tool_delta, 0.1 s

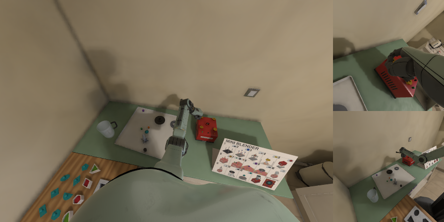R 253 809 607, 0 100 0, 98 0 21, 0, tips 42 93 114, 37 131 145, 7 48 77, -13 45 71. Base. Head -29 49. Camera 952, 0 76 65, 100 0 0

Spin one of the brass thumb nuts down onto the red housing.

R470507499500501500500t500500500i499501499m500500500r500500500
